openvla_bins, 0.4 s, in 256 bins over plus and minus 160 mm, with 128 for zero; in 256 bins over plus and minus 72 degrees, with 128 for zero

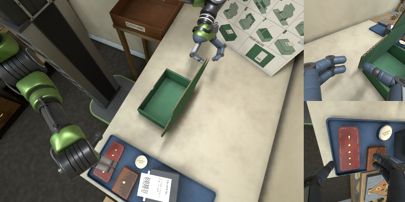R -190 237 595, 25 49 83, 88 24 -41, 90, tips 0 -55 146, 12 52 147, -12 52 147. L 238 -158 621, 28 94 21, -96 29 -3, 34, tips 0 26 129, 12 -25 130, -12 -25 130. Base. Camera 706, -9 -37 -93

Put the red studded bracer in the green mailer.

130 135 145 133 124 132 163 128 129 128 128 127 128 128 127 128 128 128 128 128 128 128 69 128 128 128 128 128 128 128 128 128 128 128 128
